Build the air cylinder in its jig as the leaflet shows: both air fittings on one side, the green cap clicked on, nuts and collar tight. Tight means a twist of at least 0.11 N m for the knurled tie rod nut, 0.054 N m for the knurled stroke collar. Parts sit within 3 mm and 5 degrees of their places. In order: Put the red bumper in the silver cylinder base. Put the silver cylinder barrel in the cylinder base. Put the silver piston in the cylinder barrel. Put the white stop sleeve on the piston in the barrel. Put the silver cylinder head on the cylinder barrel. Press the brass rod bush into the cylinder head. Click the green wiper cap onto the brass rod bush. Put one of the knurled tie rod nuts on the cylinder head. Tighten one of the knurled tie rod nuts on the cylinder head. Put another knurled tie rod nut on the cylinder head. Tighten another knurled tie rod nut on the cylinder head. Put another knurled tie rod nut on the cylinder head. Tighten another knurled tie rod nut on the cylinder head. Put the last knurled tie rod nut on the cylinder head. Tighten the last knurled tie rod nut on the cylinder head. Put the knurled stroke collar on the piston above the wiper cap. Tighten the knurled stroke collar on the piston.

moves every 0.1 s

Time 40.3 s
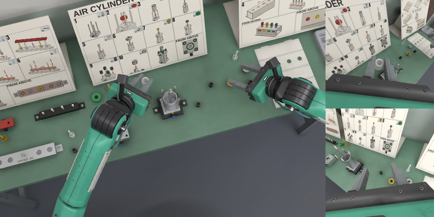C572 R557798374435557550562500579056e673790305 L492788364542554573587500450020e431802252

L537504494
L535504494
L528508495
L519510497
L509512498
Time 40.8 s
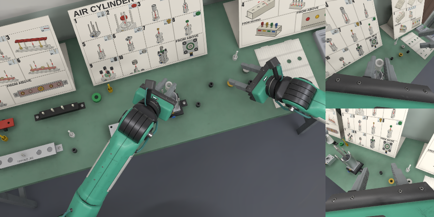C572 R557798374435557550562500579056e673790305 L508791362542554573587500450020e438806256

L502512498
L499511498
L499510499
L500510499499500500500
L500509499
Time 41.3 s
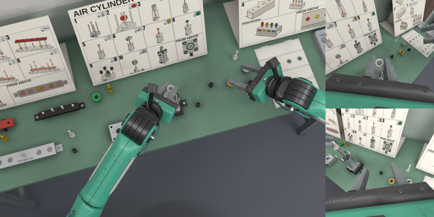C572 R557798374435557550562500579056e673790305 L508798362542555573587500450020e438809254

L500505499
hold
hold
hold
L499509499
L499519499
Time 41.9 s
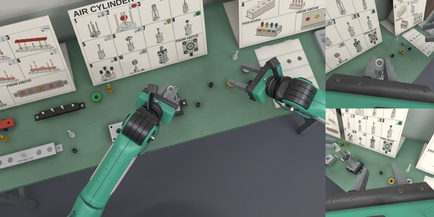C572 R557798374435557550562500579056e673790305 L508801362542555572587500450020e438810253

L500525499
L500525499
L500524498
L500521499
L499516499
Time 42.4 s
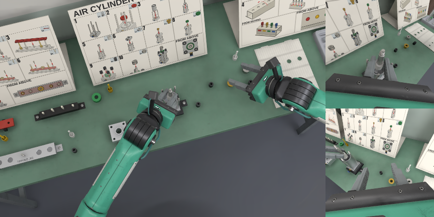C572 R557798374435557550562500579056e673790305 L509814362542555572587500450020e439816248

L499509499
L500503499
L500501499
hold
hold
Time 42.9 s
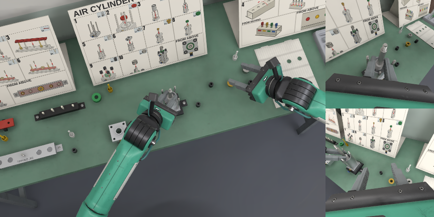C572 R557798374435557550562500579056e673790305 L508817362542555572587500450020e440817247

L500498499500500500510
L500498499500500500508
hold
hold
L499498497
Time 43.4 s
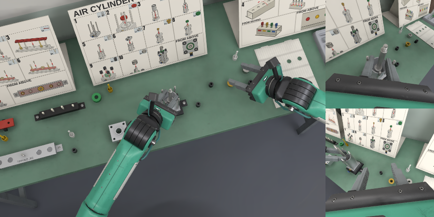C572 R557798374435557550562500579056e673790305 L509817362542555572587500450028e440817247

L495493490
L490487483
L486482476
L485480473
L488483476
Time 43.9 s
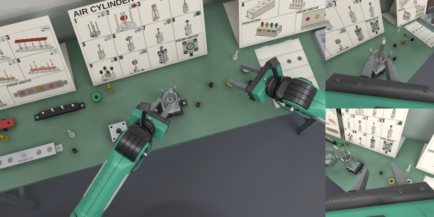C572 R557798374435557550562500579056e673790305 L502809352542555573587500450028e433815241

L491486482
L495492490
hold
hold
hold
L495501497499497501540
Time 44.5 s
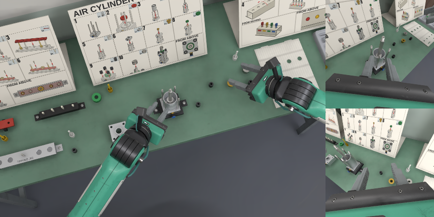C572 R557799374435557550562500579056e673790305 L501807348542555572587500450028e430814238

L490504495496494502540
L483507493493490503540
L478509491490486504522
L474511489488483505500
L472513487486481504500
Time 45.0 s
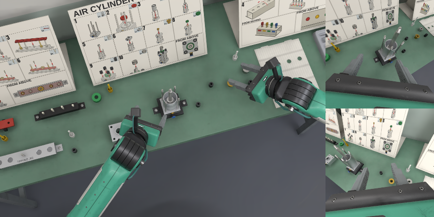C572 R557798374435557550562500579056e673790305 L491811345523567570595500469080e428812238

L470514486485480503500
L469514485485480503500
L469514484484480502500
L470514484484480500500
L473512485485481499500
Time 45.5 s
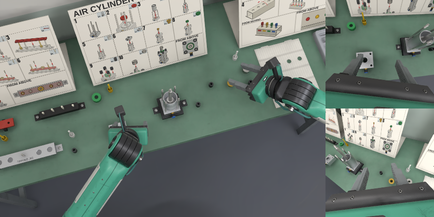C572 R557798374435557550562500579056e673790305 L475819337497585552600499506080e427810239

L478511486487484499500
L483508489490487499500e498494503
L488505493493491499500e494490502
L494501496497495499500e495491502
L498500498
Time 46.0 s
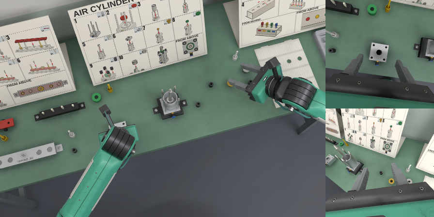C572 R557798374435557550562500579056e673790305 L466823333490593536596500527080e425807240

hold
hold
L499510502
L498520506500501500500
L497525507
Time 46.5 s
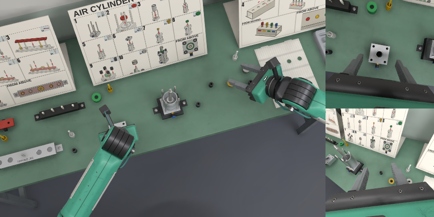C572 R557798374435557550562500579056e673790305 L466829335490593536596500526080e426808239

L497523507
L498520506500500500500
L498517505
L498516504
L499514504
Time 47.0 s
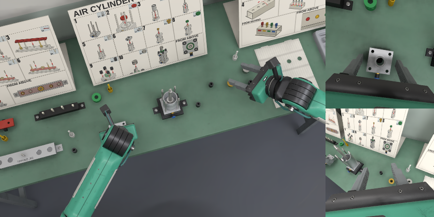C572 R557798374435557550562500579056e673790305 L465840338490593536597500526080e428811239

L499508502
hold
L500499499
L500498499500500500460
L500499499500500500460
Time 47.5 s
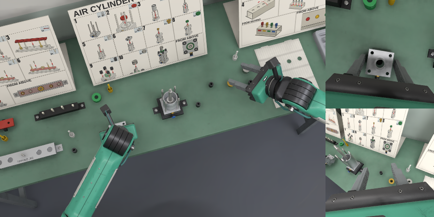C572 R557798374435557550562500579056e673790305 L465841339490593536597500526059e428812239

L500499499500500500460
L500499499500500500490
L500499499500500500490
L500499499500500500490
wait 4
L501486499
L504472500
L513460501
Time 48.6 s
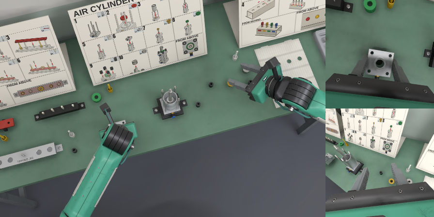C572 R557799374435557550562500579056e673790305 L465836339490593536597500526057e428810240

L524456502
L533455504e510483531
L537458504e505470533
L539460504e505464533
L539460504e507459533
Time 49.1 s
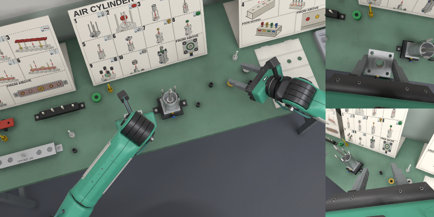C572 R557798374435557550562500579056e673790305 L482814341490593536596500526057e431797256

L541460504e509456533
L540461504e511456531
L539464504e513453529
L536467504e515457525
L529472502e514465519
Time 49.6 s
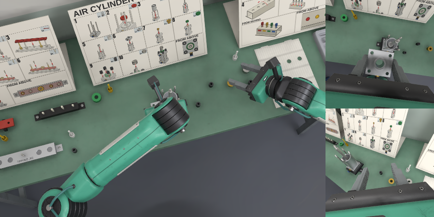C572 R557798374435557550562500579056e673790305 L503795344490593536596500526057e437773272

L520480501e508473511
L510489500e505485506
L503495499e502496502
hold
hold
L500499499501500500500
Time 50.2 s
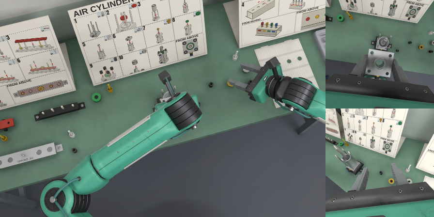C572 R557799374435557550562500579056e673790305 L508790344490593536597500526057e440766275

hold
hold
L499498498
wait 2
L498500510
L497502523
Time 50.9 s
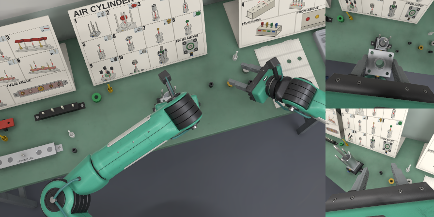C572 R557798374435557550562500579056e673790305 L508790346490593536597500526057e440766275

L497504531
L497504533
L498506527
L498509518
L498513508
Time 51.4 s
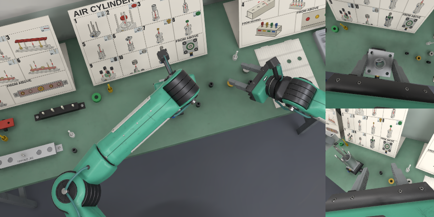C572 R557799374435557550562500579056e673790305 L507794361490593536597500526057e447766279

L499515502
L499518499
L499520498
L499522498
L499519499
